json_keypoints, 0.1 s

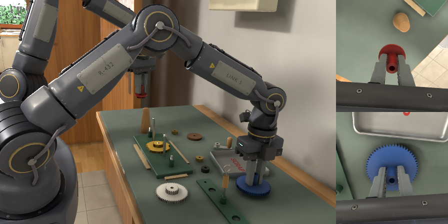R 602 -258 927, 0 0 -100, 100 -7 0, 17. L 462 257 1049, 0 0 -100, -90 -44 0, 17. Base. Camera 106 -772 1330, 40 86 -32, 91 -40 5
{"right": {"points": [602.7, -258.2, 1046.8, 583.8, -257.1, 926.8, 621.1, -259.7, 926.7]}, "left": {"points": [462.0, 256.6, 1168.7, 446.0, 248.5, 1048.6, 478.8, 264.6, 1048.7]}, "base": [0.0, 0.0, 0.000]}

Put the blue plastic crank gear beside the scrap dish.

{"right": {"points": [602.7, -257.9, 1046.9, 577.0, -256.4, 927.0, 628.0, -259.9, 926.9]}, "left": {"points": [462.1, 256.6, 1168.7, 448.7, 249.8, 1048.7, 476.4, 263.4, 1048.8]}}
